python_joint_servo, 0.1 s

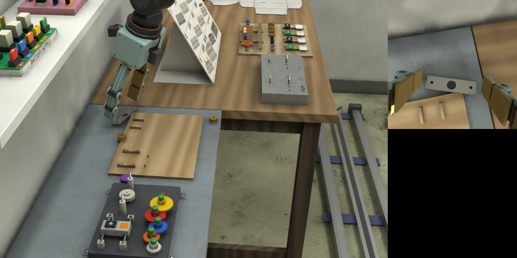R joints 25 43 97 6 21 -12, 873 -378 48, 31 -10 -95, -31 -95 0, 112. Torso joints 28. Base. Camera 542 870 759, 9 -84 -53, -99 -10 0
arm.servo_j([0.434, 0.753, 1.691, 0.100, 0.368, -0.204])
arm.gripper.move(0.112)
torso.move(0.028)
base.move(0.000, 0.000, 0.000)

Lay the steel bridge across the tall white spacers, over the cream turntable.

arm.servo_j([0.434, 0.757, 1.692, 0.101, 0.362, -0.205])
